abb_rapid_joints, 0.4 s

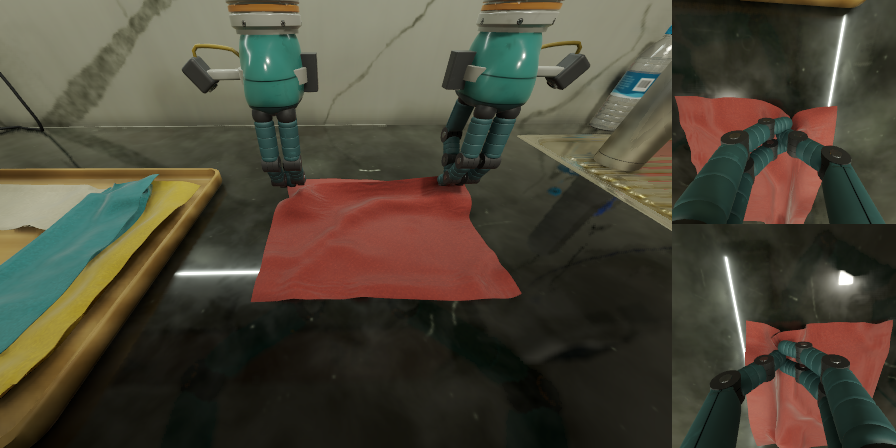R joints 88 54 -86 99 91 -75 -118, 459 -158 901, 0 0 -100, -100 -1 0, 0, tips 0 -7 144, 12 2 145, -12 1 146. L joints 103 39 -102 93 -78 64 70, 453 59 900, 0 0 -100, 100 1 0, 0, tips 0 0 143, 12 0 145, -12 5 144. Torso joints 489. Base. Head 0 42. Camera 192 0 1054, 74 0 -67, 0 -100 0
T_ROB_R: MoveAbsJ [88.1,53.7,-86.2,98.8,91.1,-74.9,-117.8], vmax, fine, tool0;
T_ROB_R: g_MoveTo 0.0;
T_ROB_R: Set_thumb [0.0,-6.5,144.0];
T_ROB_R: Set_index [11.5,2.0,145.2];
T_ROB_R: Set_middle [-11.5,1.3,145.7];
T_ROB_L: MoveAbsJ [103.0,38.7,-102.3,92.6,-77.8,63.7,70.3], vmax, fine, tool0;
T_ROB_L: g_MoveTo 0.0;
T_ROB_L: Set_thumb [0.0,0.0,142.8];
T_ROB_L: Set_index [11.5,0.5,144.6];
T_ROB_L: Set_middle [-11.5,4.6,143.8];
Set_torso [489.1];
Set_base [0.0,0.0,0.0];
Set_head [0.0,42.1];

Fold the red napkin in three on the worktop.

T_ROB_R: MoveAbsJ [88.2,53.8,-86.1,99.0,91.2,-75.0,-117.7], vmax, fine, tool0;
T_ROB_R: Set_thumb [0.0,11.9,133.7];
T_ROB_R: Set_index [11.5,-11.6,137.6];
T_ROB_R: Set_middle [-11.5,-13.4,137.7];
T_ROB_L: MoveAbsJ [103.1,38.9,-102.3,93.0,-77.7,63.7,70.2], vmax, fine, tool0;
T_ROB_L: Set_thumb [0.0,4.7,143.8];
T_ROB_L: Set_index [11.5,-3.8,146.2];
T_ROB_L: Set_middle [-11.5,-3.9,145.8];
Set_base [0.0,0.2,0.0];
